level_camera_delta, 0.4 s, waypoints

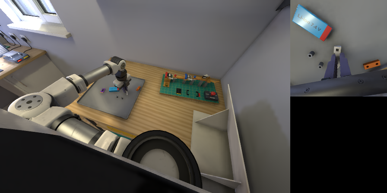R -144 541 448, 1 100 0, 60 0 80, 9. Base. Head 18 54. Camera 571, 0 81 59, 100 0 0

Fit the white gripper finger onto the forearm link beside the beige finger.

R634443514500481500491 B500500500
